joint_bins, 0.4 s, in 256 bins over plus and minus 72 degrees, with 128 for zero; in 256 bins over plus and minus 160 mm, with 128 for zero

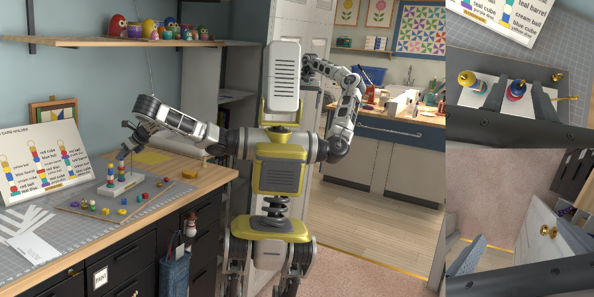R joints 144 20 -127 64 -41 102 -148, 471 -172 394, 0 0 -100, 0 100 0, 110. L joints 41 127 -64 121 58 -55 -86, 254 635 152, 22 63 -74, 94 -34 0, 38. Torso joints 424. Base. Camera -1425 215 719, 96 -1 -29, 1 -100 7

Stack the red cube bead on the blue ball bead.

128 128 128 127 128 128 128 255 129 128 133 142 128 105 150 88 127 128 128 128
